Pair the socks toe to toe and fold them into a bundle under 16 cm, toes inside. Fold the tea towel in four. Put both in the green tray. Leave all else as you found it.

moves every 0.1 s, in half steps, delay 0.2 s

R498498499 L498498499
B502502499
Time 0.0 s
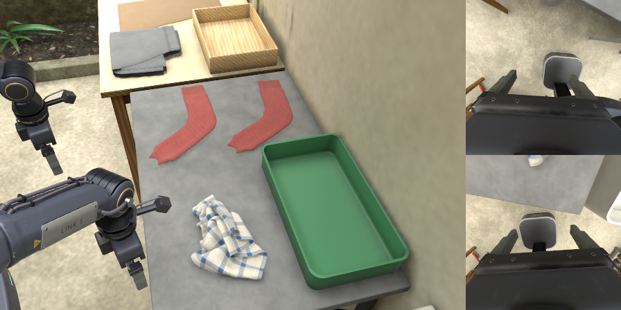C547 R450691349500600500549500413110e420592289 L388687420500600500549500413110e325587399

B507508495
R500500500 B515516490
B523524485
B530531481
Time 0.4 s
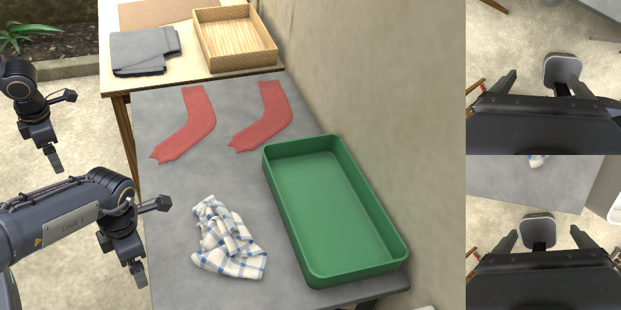C547 R452691352500600500547500412110e421592292 L392687424500600500547500412110e327587403

B535537477
B541543473
B545547470
B547548469
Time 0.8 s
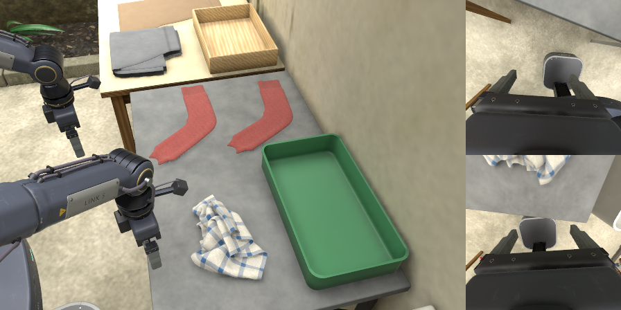C547 R459691364500600500541500409110e424592307 L403687440500600500542500409110e338587424

B548549468
B547549469
B547549469
L498500499 B545546471
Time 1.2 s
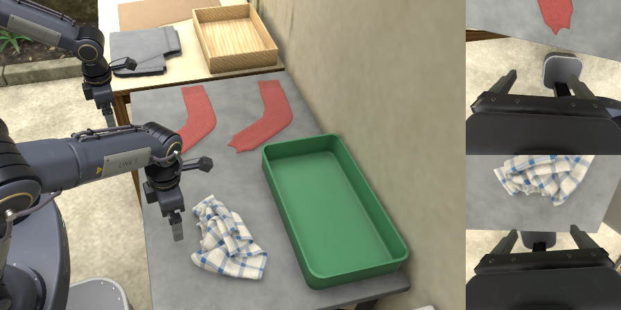C547 R472691383500600500532500405110e431592326 L424687464500600500532500405110e356587451

B539541474
B534536477
B528530481
B521522486
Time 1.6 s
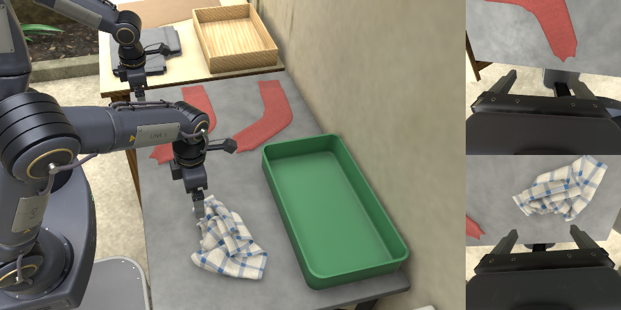C547 R482691396500600500525500403110e438592343 L441687480500600500525500403110e372587473

B513514491
hold
hold
hold
